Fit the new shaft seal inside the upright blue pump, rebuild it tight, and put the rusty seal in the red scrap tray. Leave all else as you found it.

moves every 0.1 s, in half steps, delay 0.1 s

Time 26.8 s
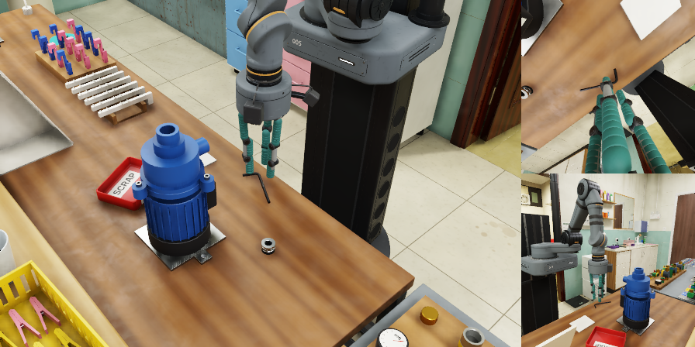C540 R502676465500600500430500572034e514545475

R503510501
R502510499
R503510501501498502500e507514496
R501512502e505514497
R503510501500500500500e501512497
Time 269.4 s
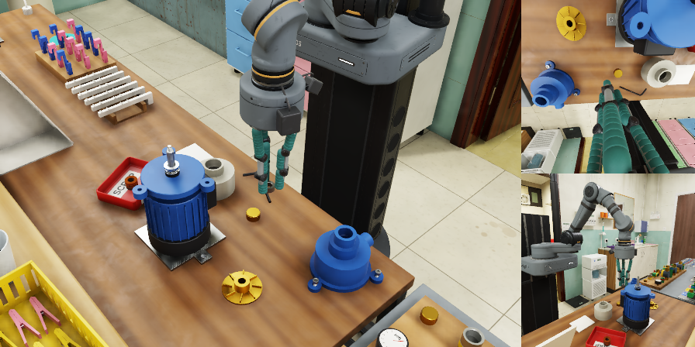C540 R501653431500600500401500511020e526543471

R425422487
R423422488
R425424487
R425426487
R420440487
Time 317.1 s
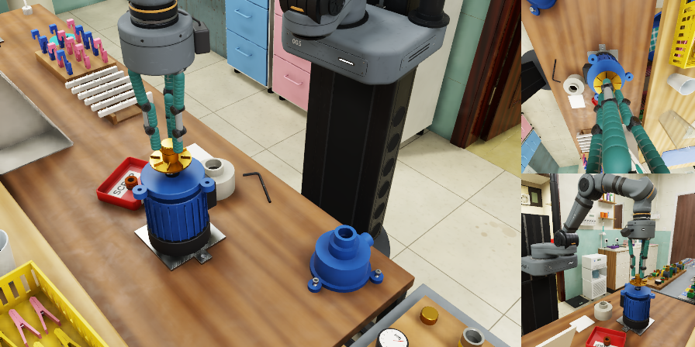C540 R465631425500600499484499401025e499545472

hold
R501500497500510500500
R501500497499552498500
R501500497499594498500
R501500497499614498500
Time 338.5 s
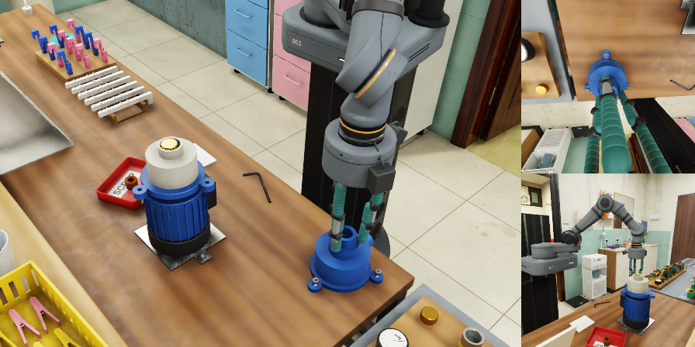C540 R536664407500600500401500511035e543553453

hold
hold
hold
hold
hold
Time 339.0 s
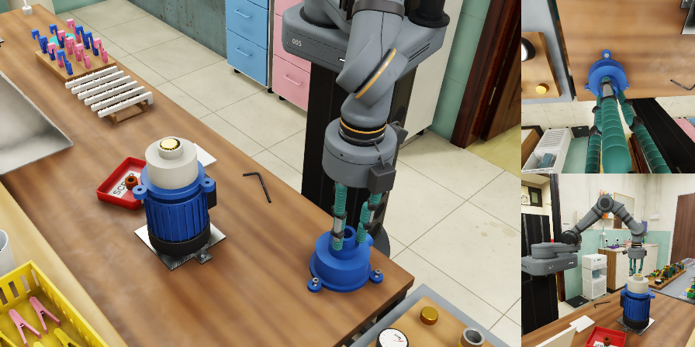C540 R536664407500600500401500511034e543553453

R497470502
R492438502
R475418505
R458412511
R438412513
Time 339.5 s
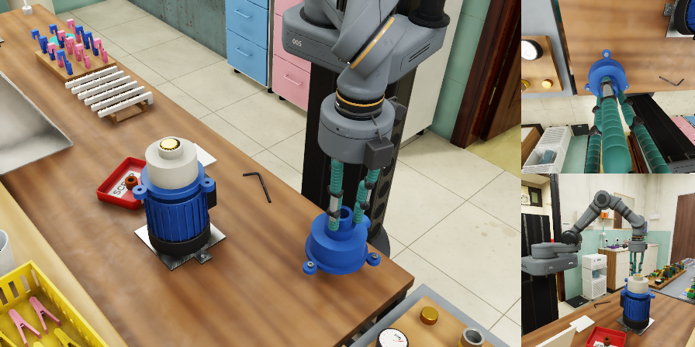C540 R531649409500600500401500511034e541547460

R428416515
R425418519
R425416519
R427416518
R424416517
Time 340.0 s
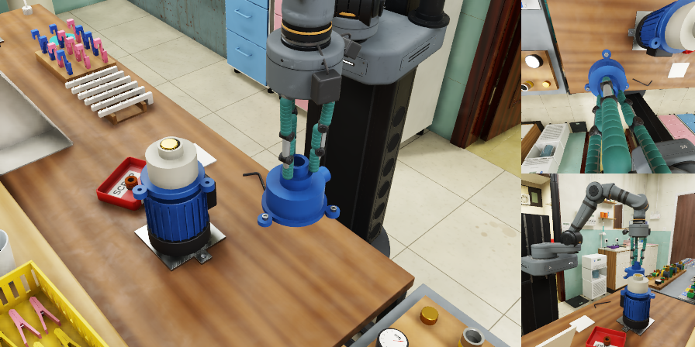C540 R511627414500600501401500511034e530541468

R424418517
R423420520
R419428520
R413442522
R402464523
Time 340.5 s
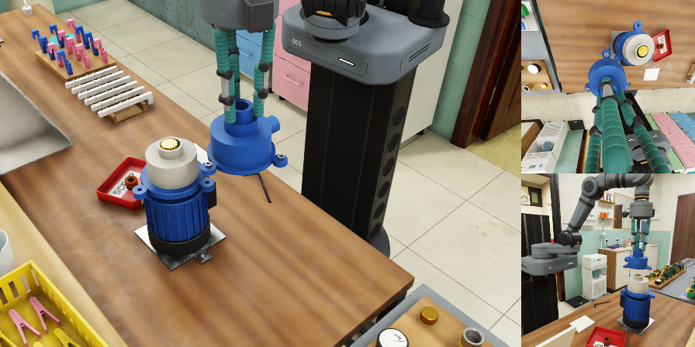C540 R489607419500600501401500511034e515541471

R396484525
R399500525
R411508523
R448520514
R485528506
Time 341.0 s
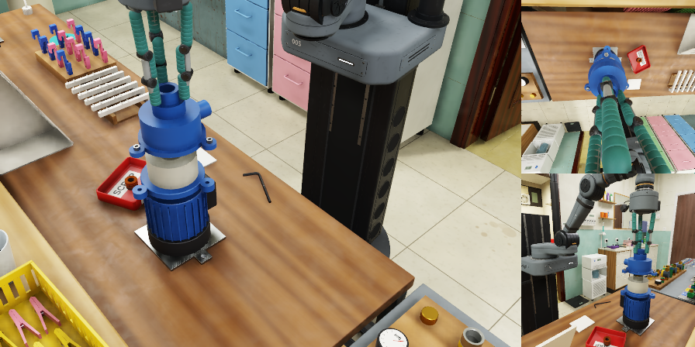C540 R464609425501600500401501511034e499546471

R505522501
R505508501
R501502502
hold
hold
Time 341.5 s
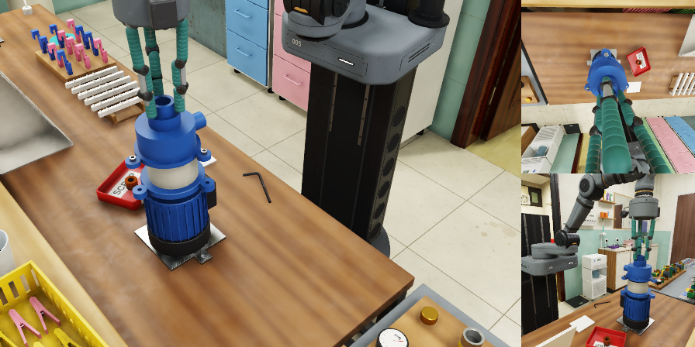C540 R464613425500600500401500511034e500545472

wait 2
R501494502
hold
R502494503
Re507502496
hold
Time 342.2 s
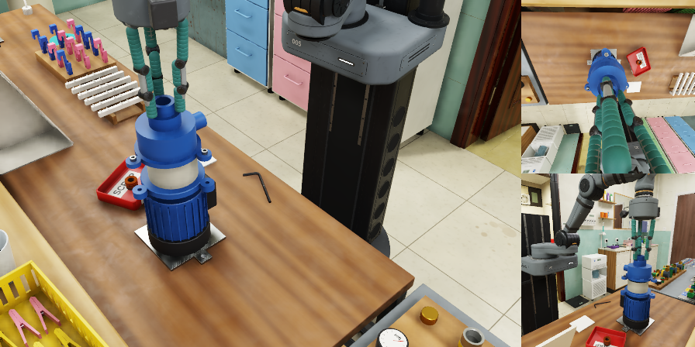C540 R465613425500600500401500511034e501545471

hold
hold
hold
hold
hold
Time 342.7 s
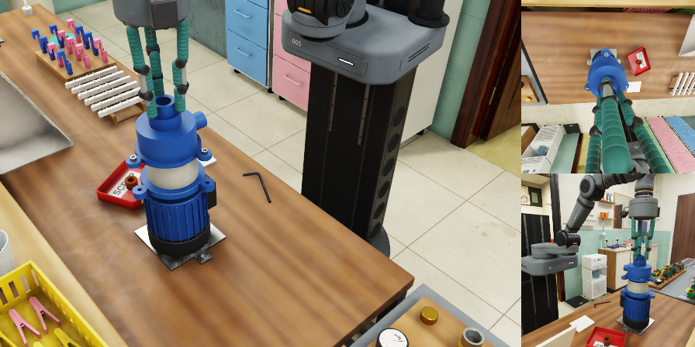C540 R465613425500600500401500511034e501545471

R501500502
R501504502
R504506502
R504506502
R504506502
R501506502
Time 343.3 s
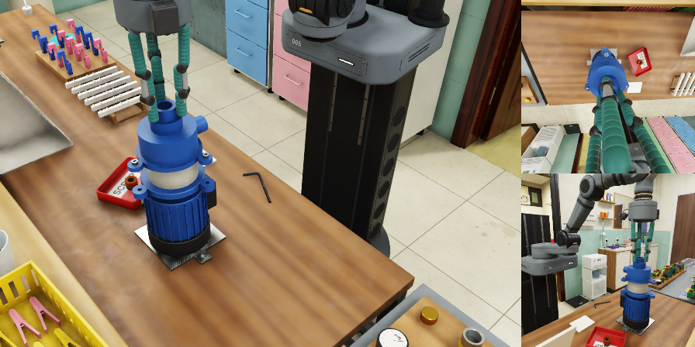C540 R465616425500600500401500511034e502545471

R501506502
R501504502
R501504502
R501506502
R501508502
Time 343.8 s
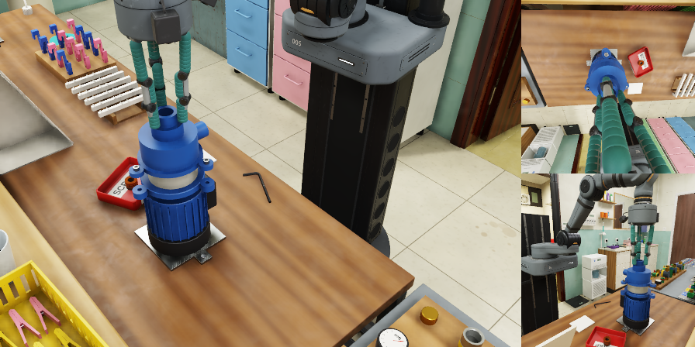C540 R465619425500600500401500511034e502545471

R500506500
R501506502
R501506502
R501504502
R501504502
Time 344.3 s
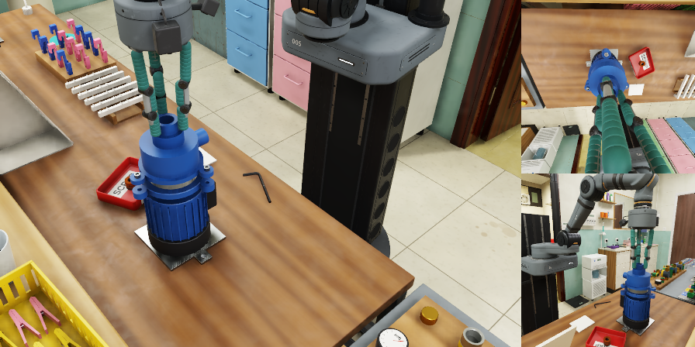C540 R465622425500600500401500511034e502546471

R501506502
R501506502
R501506502
R501506502
R501506502
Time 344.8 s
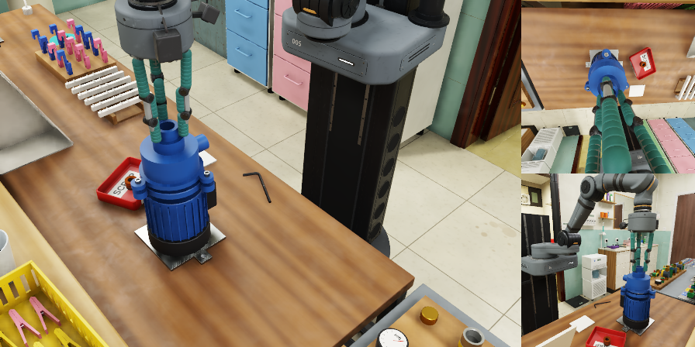C540 R465625425500600500401500511034e502546470

R501504502
R501506502
R501508502
R501494502
R501494502
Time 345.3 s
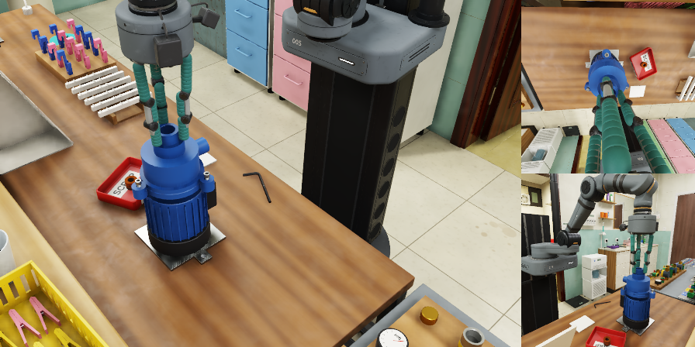C540 R465626425500600500401500511034e502546470

hold
hold
hold
hold
R501500502500500500520
hold
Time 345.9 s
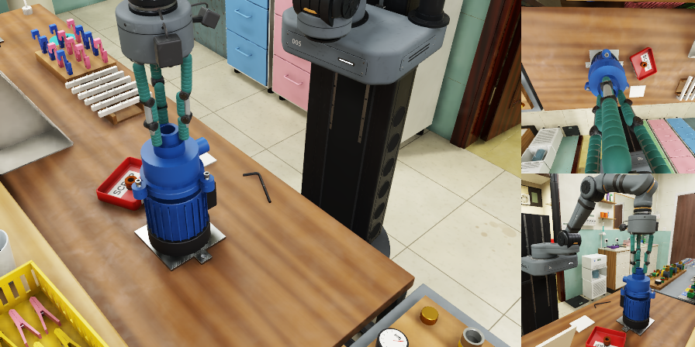C540 R465626425500600500401500511034e502546470

hold
hold
hold
R500500500
R500486500500500500472
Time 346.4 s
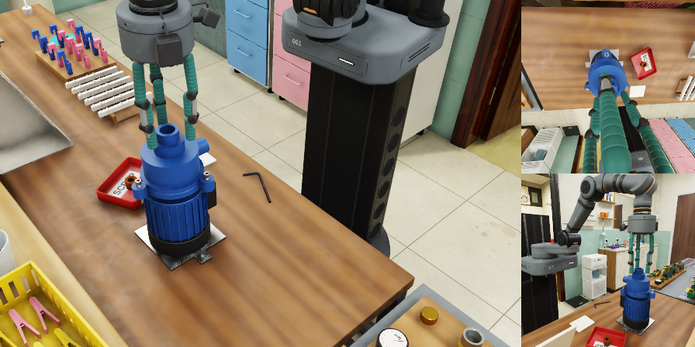C540 R465626425500600500401500511054e502546470

R501460502
R511448510500504500481
R529460529500514500500
R546484547500524500500
R561512559500530500500
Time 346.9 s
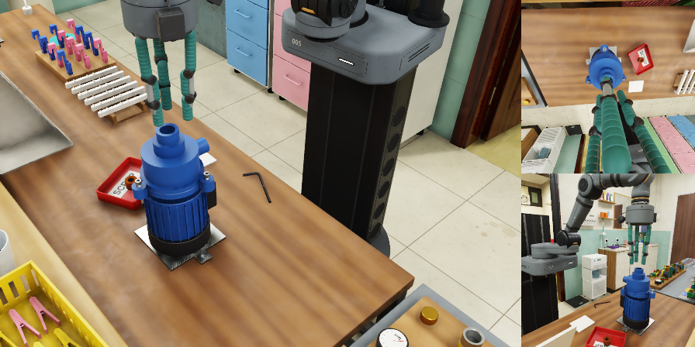C540 R469617430500600499402500519035e509540477

R564536564502532499500
R561550564502532499500
R555560558502530499500
R551570551502526499500
R546580547502522499500
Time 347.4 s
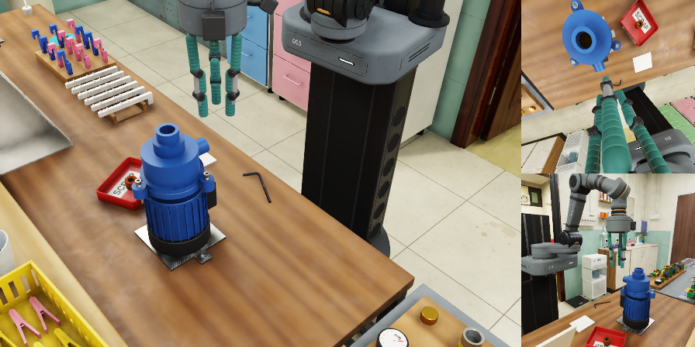C540 R485630446500600499411500546035e524534487

R542584543503520501500
R538584540503520501500
R538584540500520500500
R538586540500520500500
R537586539500520500500e490522476
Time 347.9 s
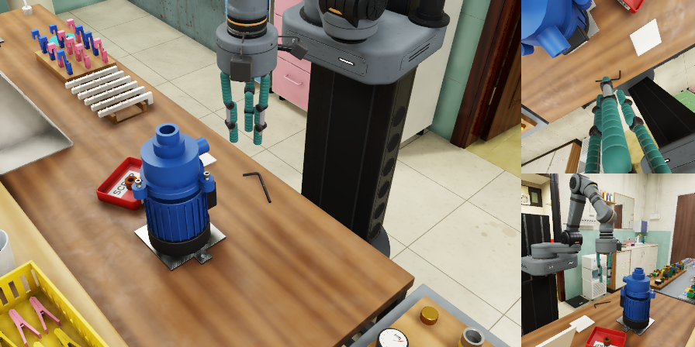C540 R497653458500600500422500563035e525536485

R531582533500516500500e486532473
R523580523501510502500e480542470
R512568512501506502500e476540472
R503550505e482536481
R501532502e485520486
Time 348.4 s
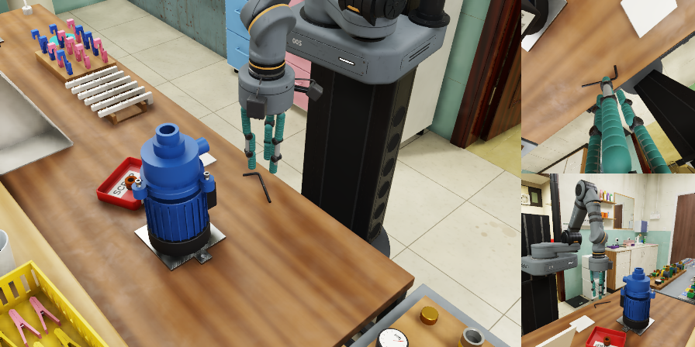C540 R503675464500600500430500572035e519546477

R500518500e489514490
R497510499
hold
hold
hold
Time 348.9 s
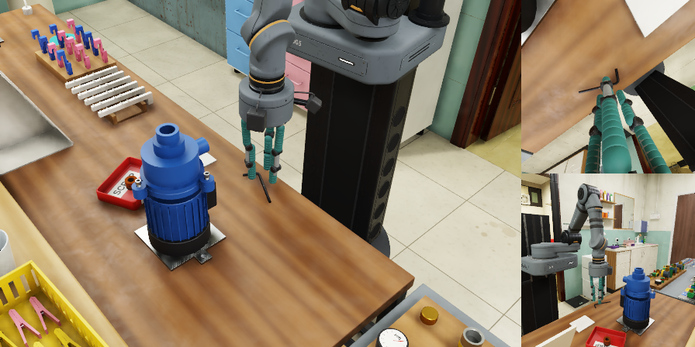C540 R503679464500600500430500571035e518549476

hold
hold
hold
R499500498
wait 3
R501510502500498500500
R502520503500496500500
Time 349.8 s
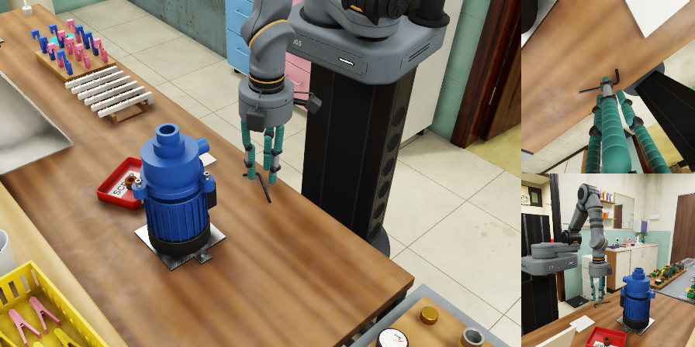C540 R503679464500600500430500571035e517549476

R501520502
R500514500
Re503510501
R500506500
R500506500498500501490
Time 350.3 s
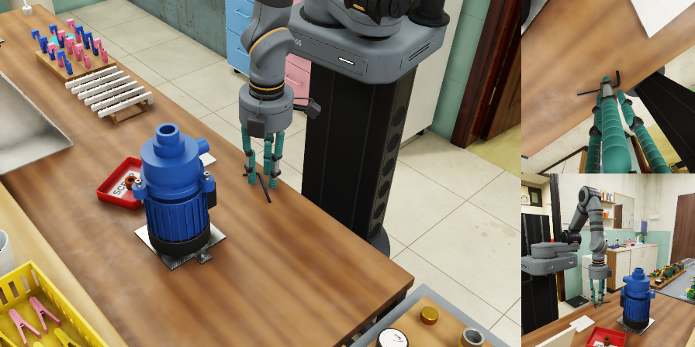C540 R503682465500600500429500570035e516552475

R500506500500500500490
R500506500500500500466
hold
hold
hold
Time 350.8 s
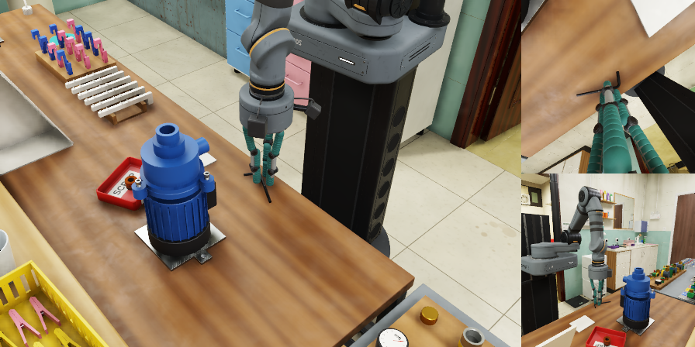C540 R503682465500600500429500570013e516552475

hold
hold
hold
hold
hold
